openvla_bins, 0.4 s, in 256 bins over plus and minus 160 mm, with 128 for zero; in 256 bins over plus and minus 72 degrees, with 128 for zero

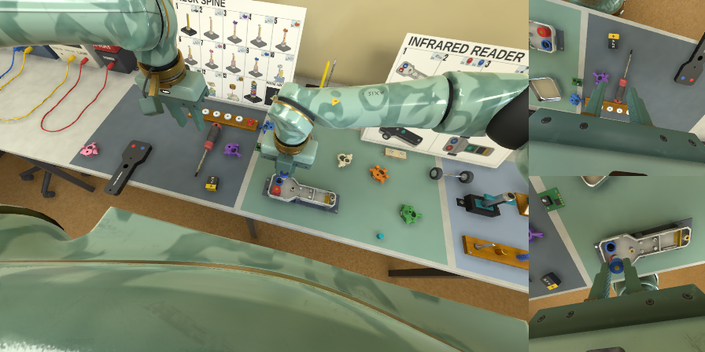R 52 -13 520, 1 46 89, 96 26 -14, 21. L -165 -120 456, 0 44 90, -97 -23 12, 34. Base. Camera 1362, 0 -45 -90

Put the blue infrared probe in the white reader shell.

125 136 146 128 127 127 0 128 128 128 128 128 128 79 128 128 128
